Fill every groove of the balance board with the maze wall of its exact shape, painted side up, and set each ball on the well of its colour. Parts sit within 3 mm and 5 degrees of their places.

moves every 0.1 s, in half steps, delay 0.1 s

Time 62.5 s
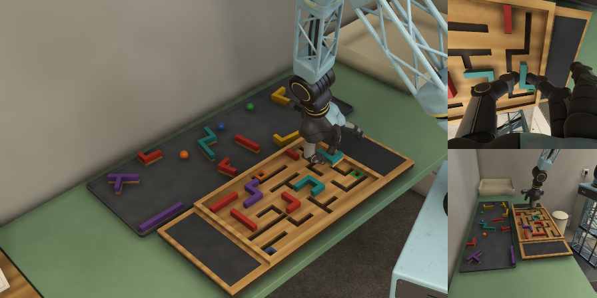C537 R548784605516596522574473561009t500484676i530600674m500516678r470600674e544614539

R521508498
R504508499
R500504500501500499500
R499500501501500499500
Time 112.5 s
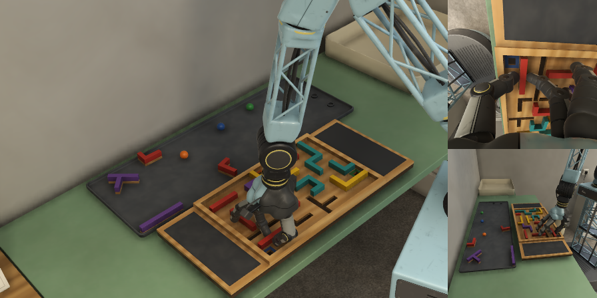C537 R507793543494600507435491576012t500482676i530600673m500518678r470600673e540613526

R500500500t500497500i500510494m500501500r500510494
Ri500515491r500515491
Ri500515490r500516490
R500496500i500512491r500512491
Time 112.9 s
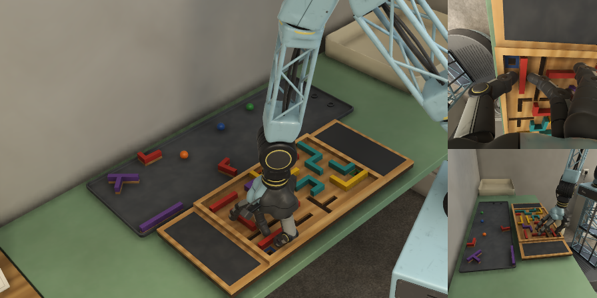C537 R507793543494600507435491576017t500479676i530608669m500520678r470608669e540613526

R499484501i500510493r500510492
R493472504r500507494
R476472510i500504497
R454478519t500498500m500501500r500502498
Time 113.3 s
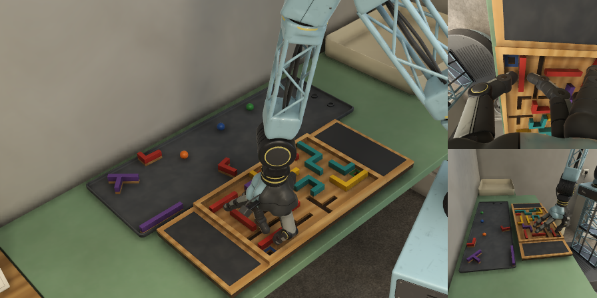C537 R506790543494600507435491576018t500479676i530623658m500520678r470622659e543611526

R424490532499500499500
R403498542i500501499e481530551
R388500550499502499500r500501500e471540556
R380500551497502500500e464544549
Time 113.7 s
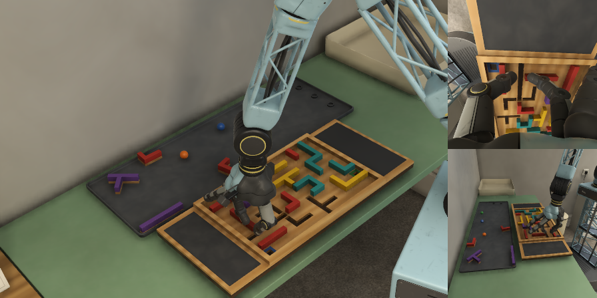C537 R492787549495600507435492576020t500477676i530624658m500520678r470624657e543613533

R378500551497500500500e458548543
R378502551i500502498e457554542
R378500554499500499500e455558537
R380500551e454562533
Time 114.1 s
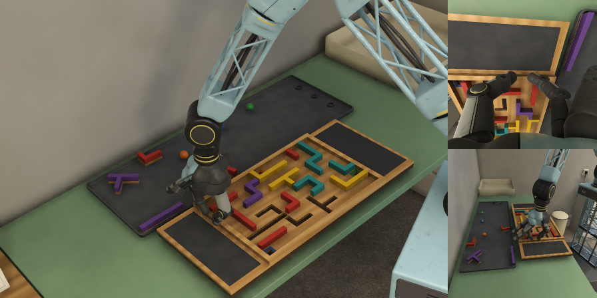C537 R467787560497600505436494576020t500477676i530623659m500521678r470625657e534623543

R383504548499500501500
R396512544499500501500
R421524535
R445532522
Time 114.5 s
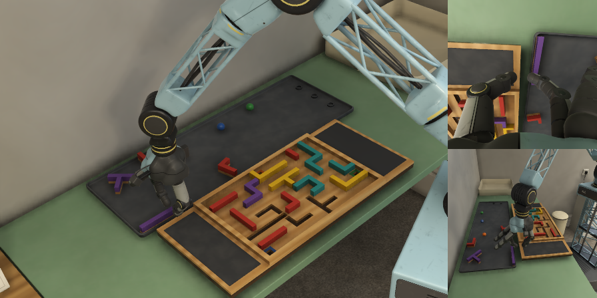C537 R444788570498600503436497577020t500477676i530623659m500521679r470625657e525637550

R472528512
R489518506
hold
hold
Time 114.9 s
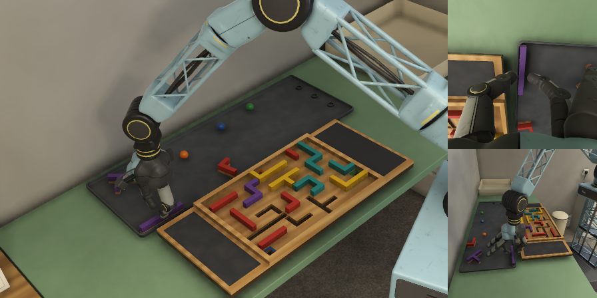C537 R436793573498600503436496577020t500477676i530623659m500521679r470625657e519645552

hold
R501500499
hold
hold
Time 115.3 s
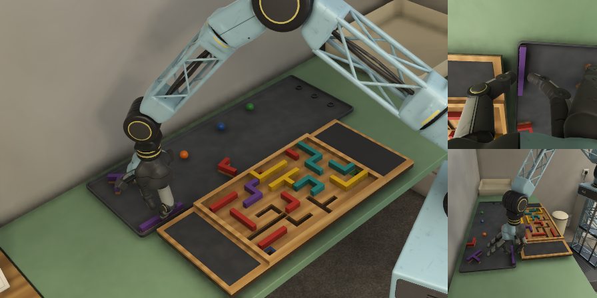C537 R436794573497600503436496577020t500477676i530623659m500521679r470625657e519645551

R500508500
R500518500
R501526499
R501526499t500502500i500502498m500497500
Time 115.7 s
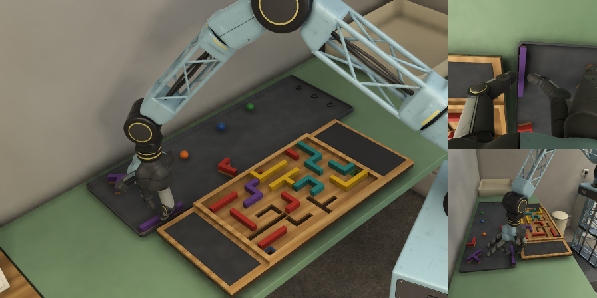C537 R436795573497600503436496577020t500477676i530623659m500521679r470625657e519646551

R500518500t500505500m500494500
R499510501t500505500
R500504500t500505500m500494500
Rt500505500m500494500
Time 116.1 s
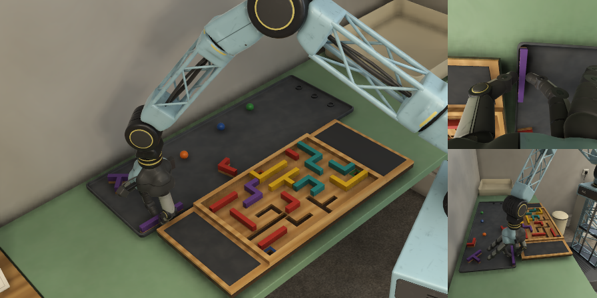C537 R436799573497600503436496577013t500480676i530622659m500516679r470625657e517648552

Rt500501500m500497499
Rt500503498i500501499m500493496r500498502
Rt500504498i500496503m500491496r500493506
Rt500506498i500494505r500491508
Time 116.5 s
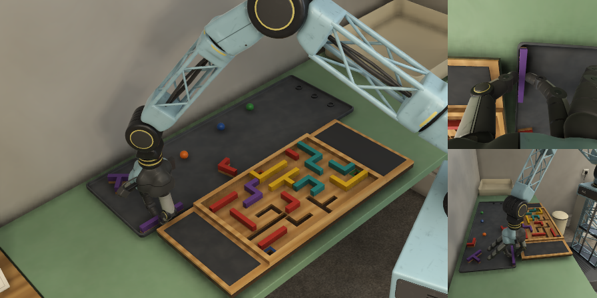C537 R436800573497600503436496577009t500481676i530622660m500514679r470624657e517648552

R500498500i500494505r500491507
R500486500i500497503r500493505
R500468500i500497502m500491497r500496503
R510444498
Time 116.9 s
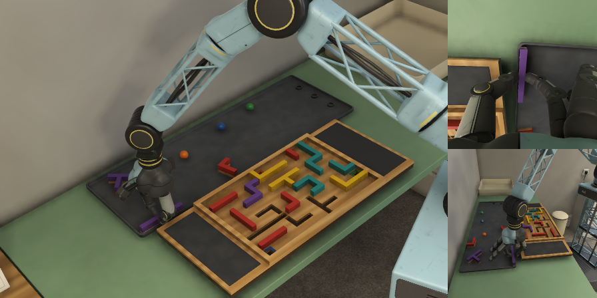C537 R436798573497600503436496577008t500482676i530613667m500514678r470610669e518647551

R523428494
R546436487503500500500
R572456478506500503500
R599482470507500504500e552428470
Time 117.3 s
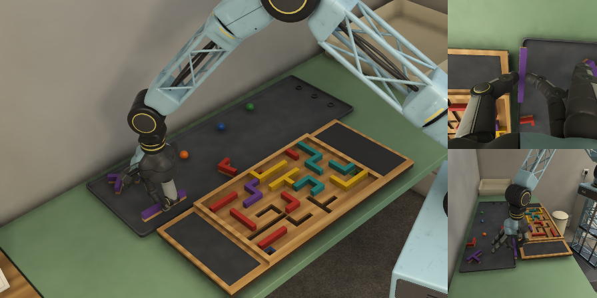C537 R441786572497600504436495577008t500482676i530608670m500514679r470610669e524637549

R618492467507500504500
R628500466509500503500
R628500463509500503500
R627500461509498503500
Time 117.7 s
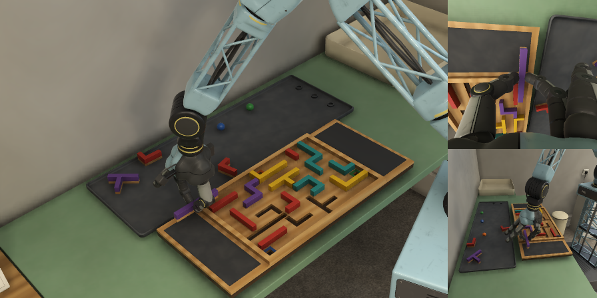C537 R463784566493599510436488576008t500482676i530608670m500514679r470610669e534622540

R627500464509498503500
R621500464509500503500
R611500466507500501500
R589500475507500501500
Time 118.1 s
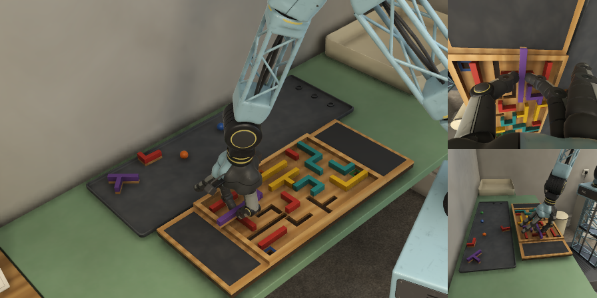C537 R489784558489598516436481574008t500482676i530608670m500514679r470610669e541612526

R563500484
R535506490
R514508497501500499500
R503508500
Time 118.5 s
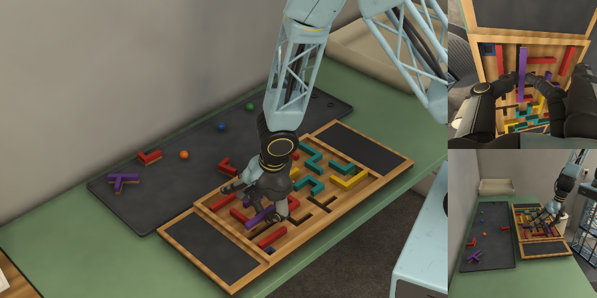C537 R503784554488597519436478574008t500482676i530608670m500514679r470610669e543608516

R499502499
hold
hold
hold
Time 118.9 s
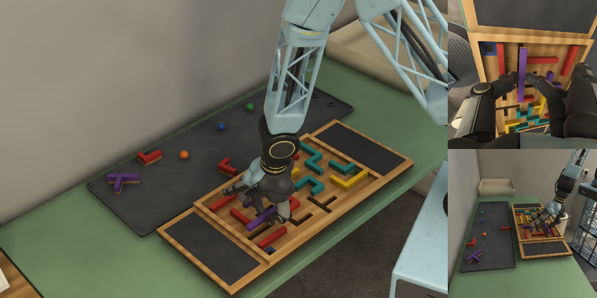C537 R504785554488597520436478574008t500482676i530608670m500514679r470610669e542609515

hold
hold
R497512500501500499500
R497522500503502497500
R497524500
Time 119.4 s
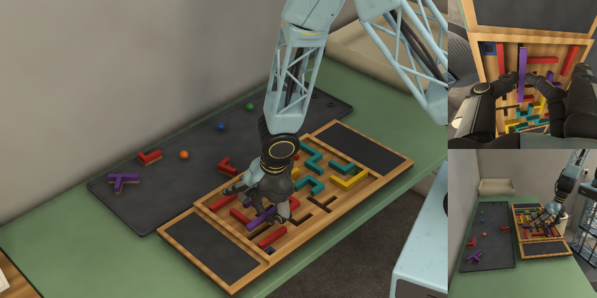C537 R504786554489597520436478574008t500482676i530608670m500514679r470610669e541610514

R500518503501500499500
R503514503
R500512500
R496508496
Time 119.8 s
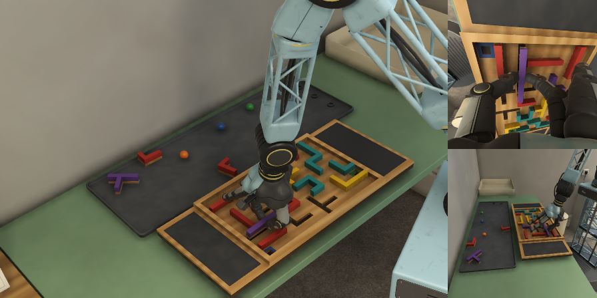C537 R503790554490597521436478574008t500482676i530608670m500514679r470610669e535613512

R494504494
R496502493
R500502494
R500504497496500499500
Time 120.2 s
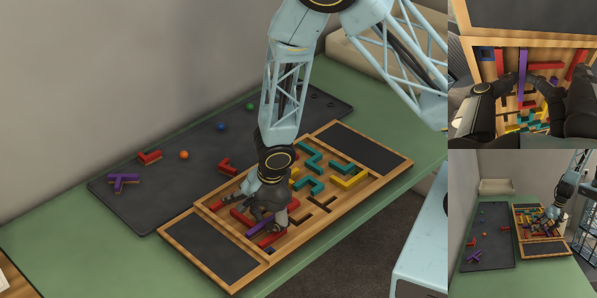C537 R503791553490597521436478574008t500482676i530608670m500514679r470610669e534614511

R497504500490500496500
R496502504489500495500
R496502504487500493500
R497502503487500493500
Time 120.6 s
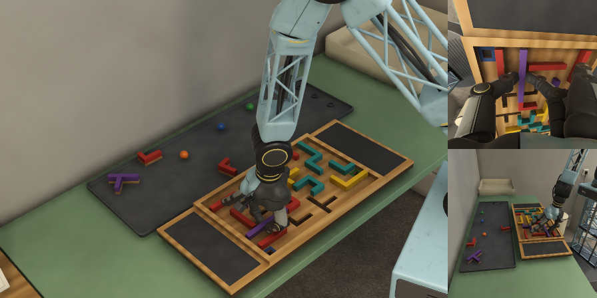C537 R503792554493598516436483575008t500482676i530608670m500514679r470610669e536614520

R497502506484500493500
R497502503486500495500t500503499i500502499m500495498r500501500e524508573
R497502503489500494500t500501500i500501500m500499500
R497500500491500497500t500499500m500501500
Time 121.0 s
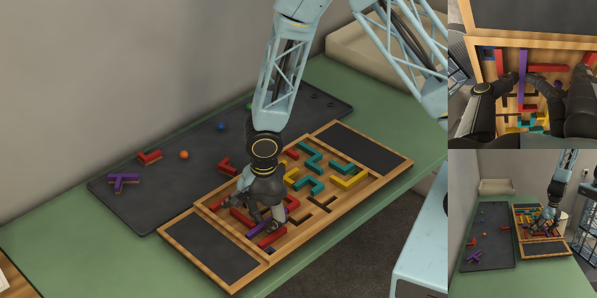C537 R502793554498600507435493576008t500482676i530608670m500514679r470610669e541615536

Rr500499501
Rt500499500m500501500r500500501
R500500500t500499500r500499501
Rt500495500m500504500r500499500
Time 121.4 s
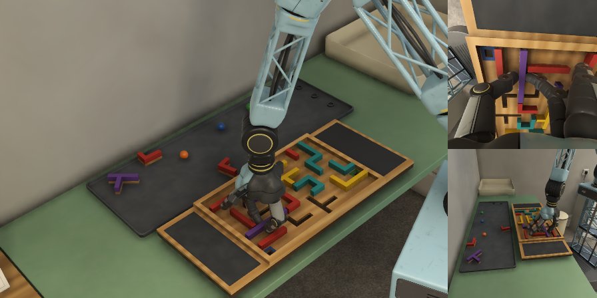C537 R502793554499600504435496576012t500481676i530608671m500516679r470610669e543616540

Rt500496500
Ri500504497m500504499r500505497
Rt500500499i500508494m500501499r500507495
Ri500506495r500514489
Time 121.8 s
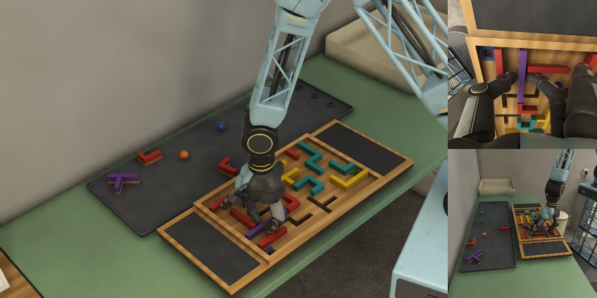C537 R502793554499600504435496576019t500477676i530608670m500520679r470606672e543616541

R501496501t500501500i500513490r500510493
R500484503i500511491r500509493
R497474509r500505496
R492472526500498500500i500505496r500507494
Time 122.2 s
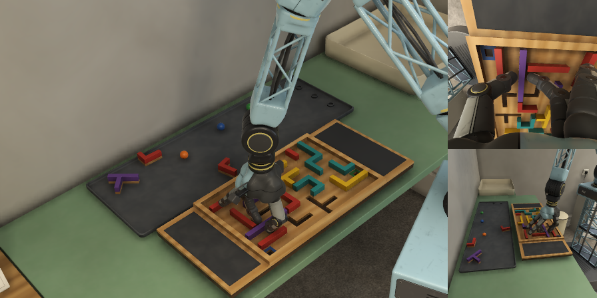C537 R502791554499600504435496576018t500478676i530615665m500520678r470616664e544615541

R485480550500494500500t500499500i500505496m500501500r500507494
R476490580501492501500
R467498602501490501500i500505496
R463500615501488501500i500505496
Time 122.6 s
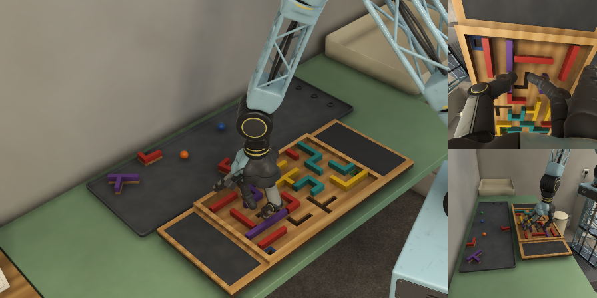C537 R499787564498600504433496574019t500477676i530619662m500520678r470624658e549614546

R461500624501488504500i500504496
R459500625501488504500
R459500625501488504500i500503497
R459500625501488504500i500503497
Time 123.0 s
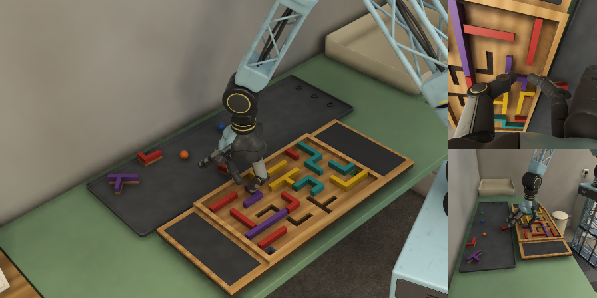C537 R491787589497600504427494568020t500477676i530621660m500521678r470625657e552621561

R462502622503490503500
R465506616503490503500
R467514602501490504500i500503497
R476526580501492504500
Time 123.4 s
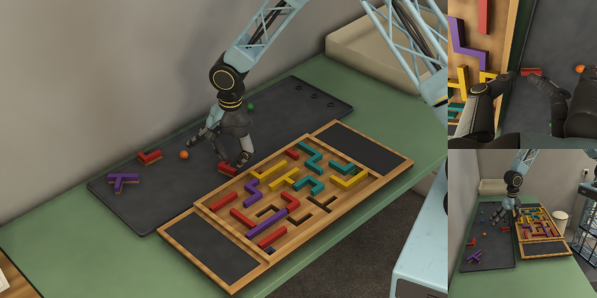C537 R483788614495600505421493561020t500477676i530620661m500521678r470625657e554631575

R484530554i500503497
R489526523i500503497
R496516507i500503497
R500508500501498501500i500506494
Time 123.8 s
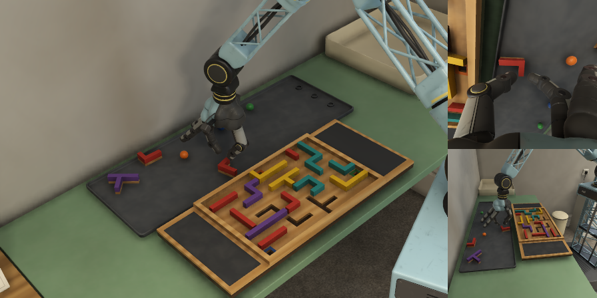C537 R479793627493600504419492558020t500477676i530618663m500521678r470625657e553641583

hold
hold
hold
hold
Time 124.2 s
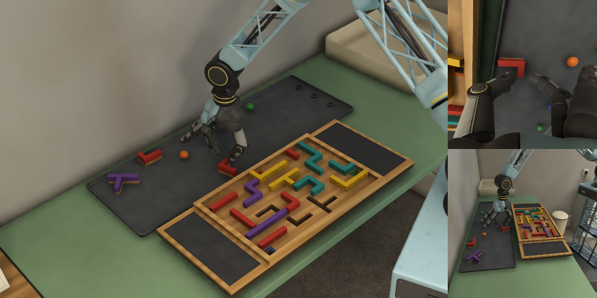C537 R479794627493600505419491558020t500477676i530619662m500521678r470625657e553641584

R501508499500502500500
R501518499
R501524499
R500524500t500502500m500498500
R500518500t500506500m500495500
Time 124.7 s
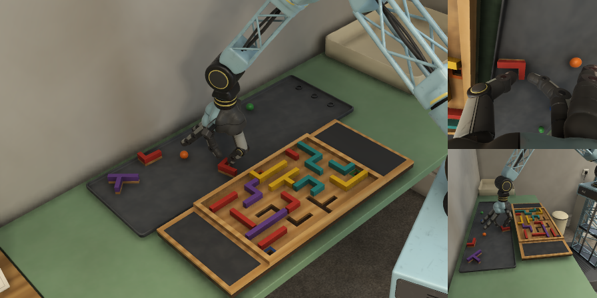C537 R479797627493600505419491558020t500477676i530619662m500521678r470625657e552643584

R500512500m500495500
Rt500506500m500495500
Rt500506500m500495500
Rt500502499m500497499
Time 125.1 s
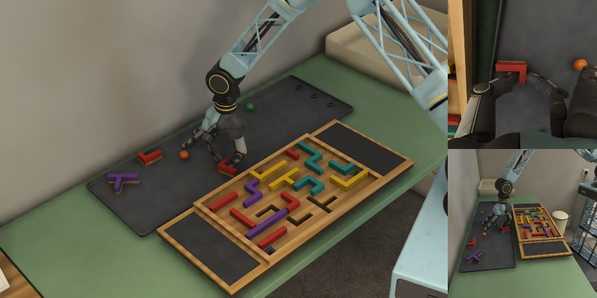C537 R479800627493600505419491558011t500482676i530619662m500516678r470625657e551644585

Rt500504498i500503497m500493497r500498502
Ri500499501m500492496r500493506
Rt500506498i500496503m500491497r500491508
R500498500i500496503r500491507
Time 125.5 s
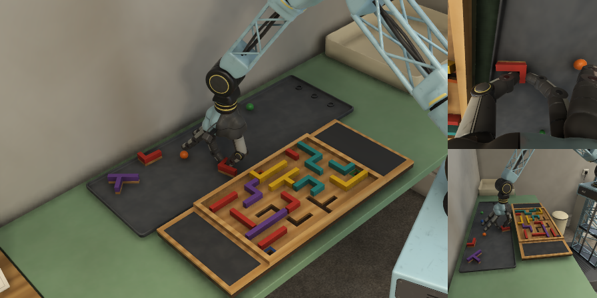C537 R479800627493600505419491558009t500483676i530617663m500515678r470622659e551644585

R500484500i500496503r500493505e508492497
R501466499i500495504r500496503e515480493
R507438490501496499500e525458483
R514422477503488500500i500498501
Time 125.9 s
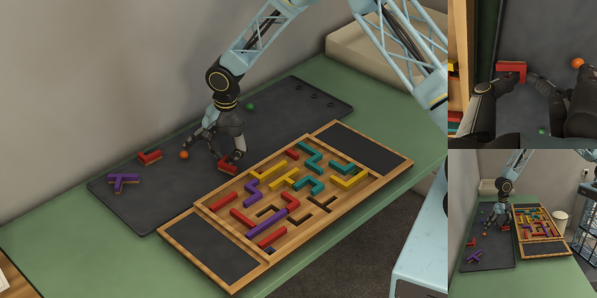C537 R479797627493600505419491558008t500483676i530613667m500515678r470609670e552642584

R529432453504472499500
R547456426506458500500
R562480402507444498500i500497502r500501499
R571492387508436500500i500495503
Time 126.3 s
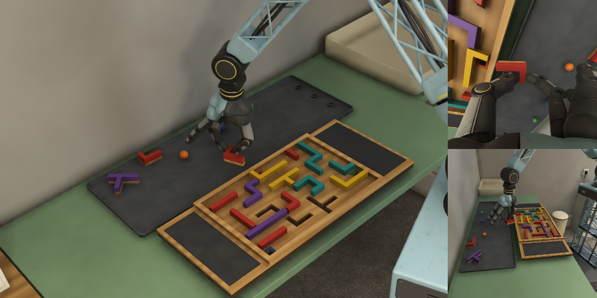C537 R485784617492599507410490543008t500483676i530610668m500515678r470610669e560629577

R575500380510432501500
R578502380509430503500
R578500380509430503500i500497501e533452451
R576500384507432504500
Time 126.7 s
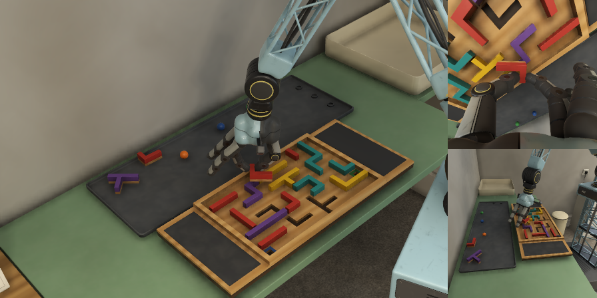C537 R500783593486599510401487495008t500483676i530605671m500515678r470607671e567616566

R568500393506440506500i500497502
R561500406504446504500i500497502
R551502419503452503500
R543504433503460503500
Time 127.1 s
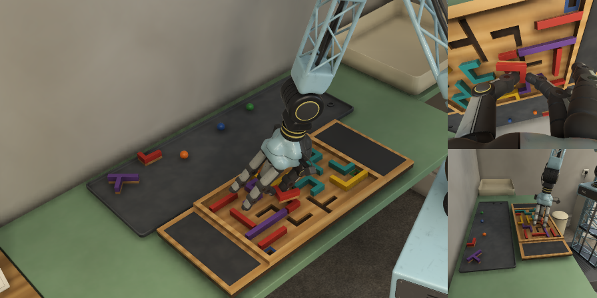C537 R514782571479597507414485452008t500483676i530602673m500515678r470607671e569608553

R530506452501472501500
R517510471500486500500
R508510491500496500500
hold
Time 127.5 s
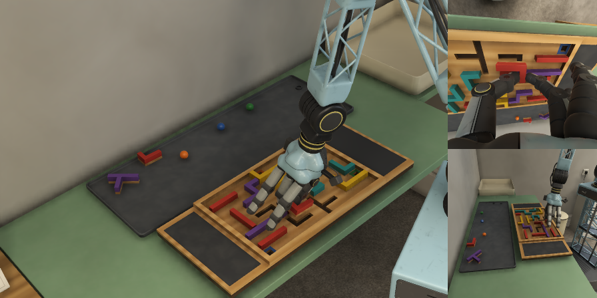C537 R521783560476597504426484434008t500483676i530601674m500515678r470607671e565605543

hold
hold
hold
hold
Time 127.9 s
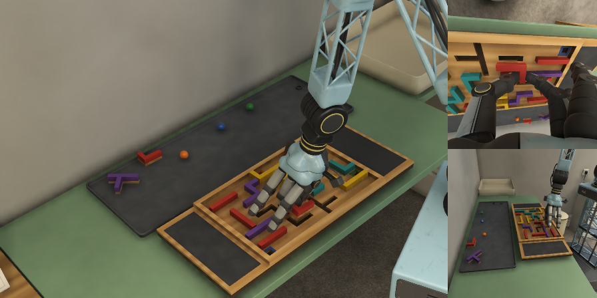C537 R521784560476597504426484434008t500483676i530600674m500515678r470607671e563605542

hold
R500500500
hold
hold
R499510501497500497500
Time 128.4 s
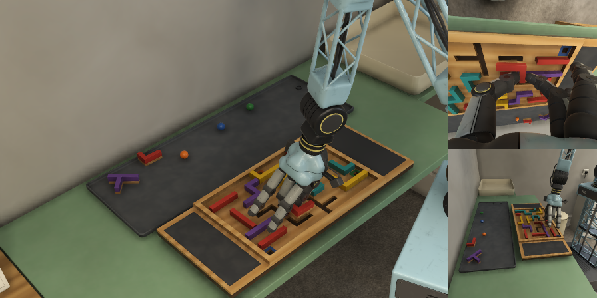C537 R521784560476597504426484434008t500483676i530600674m500515678r470607671e563605542

R499520501496500496500
R496524501
R496518499499500499500
R496514499
